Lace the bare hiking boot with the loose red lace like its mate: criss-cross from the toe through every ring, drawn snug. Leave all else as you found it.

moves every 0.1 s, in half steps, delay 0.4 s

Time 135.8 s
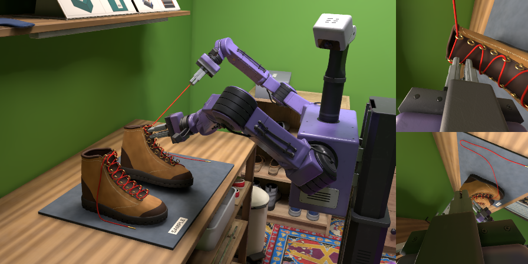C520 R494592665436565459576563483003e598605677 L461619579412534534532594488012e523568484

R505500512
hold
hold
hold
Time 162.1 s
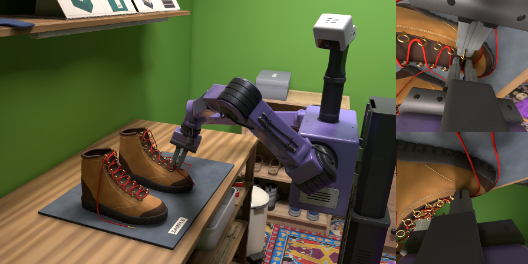C520 R484645574468560426593533487003e571627660 L483645567467594506593533487012e526564489

R510506535511506481500e500474506 L513456485504490496500
R510508529518508465500e482460493 L512448471519464487500
R511512527525510455500 L506456460533436476500
R514518535531512450500 L497468452544414466500e516500425
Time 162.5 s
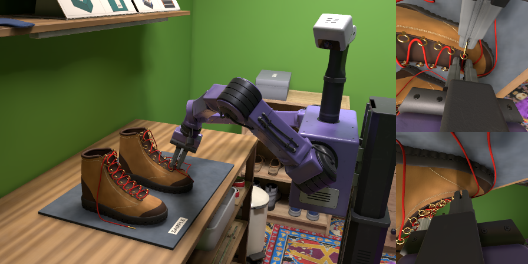C520 R485645579468560426593533487003e573627662 L483645567467594506593533487012e526564489

R517522551535512452500 L491474449548404463500e516506421
R526530582536512464500 L489476451550402461500
R534534608535508478500e525466523 L491476453550400461500
R539536626535506488500e540478536 L491476453550400461500
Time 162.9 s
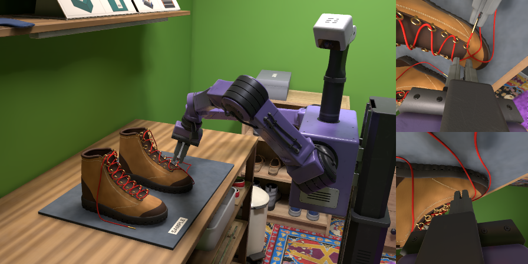C520 R487646584476570433597519485003e572623662 L485637563471595509596528505012e529561483

R541538630533504492500e544486538 L488476455550400461500
R537540626532502494500e542490536 L482486465545404452500
R532542618530502494500e538492530 L479500477539412440500
R525538598526502493500e529494522 L474516495532422424500
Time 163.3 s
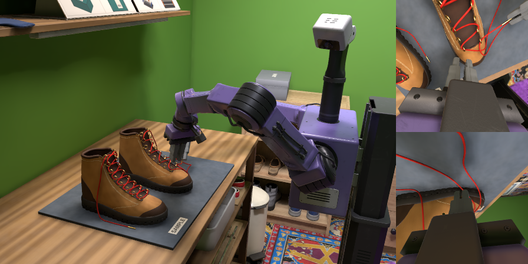C520 R490651596489586449598500480003e571614661 L483632554484596525580498560012e532562470

R518532575520502495500 L471528508531428414500
R512522545512500497500 L469534516529432409500
L469532518529434407500
L469528518529436411500
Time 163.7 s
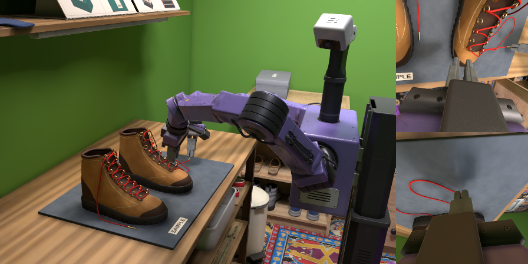C520 R497656617492594466598500478003e578613668 L481629548489590542531462587012e536565459

L469526518529440415500e460562504
L473522515526450429500
L477518513519460445500
L488510507512476467500
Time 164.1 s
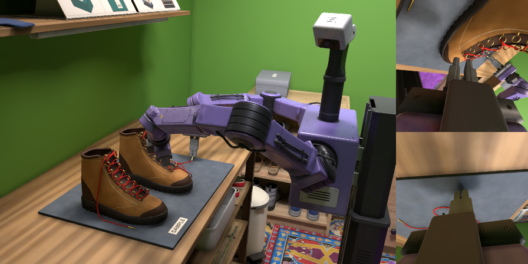C520 R499661627494597475597500478003e581613670 L476634550513580558471447580012e528571461

L494504504
hold
hold
hold
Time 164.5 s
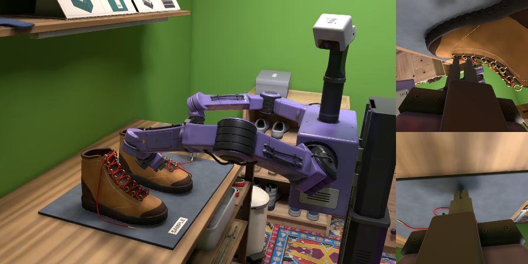C520 R499661627494597475597500478003e581613670 L471637553524562575428459557012e522581462

R497504490510500499527
R495504480518500495500
R492504467528500494500
R490504461535500492500
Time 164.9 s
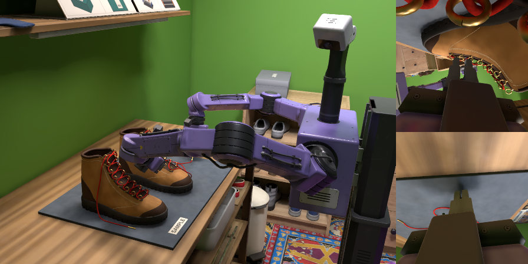C520 R499660627494597475597500478003e581613670 L471638553524558578423463552012e521582462

R492504464532500494500e452454457
R494504472528500494500e460454460
R497502484
R498502492508500498500
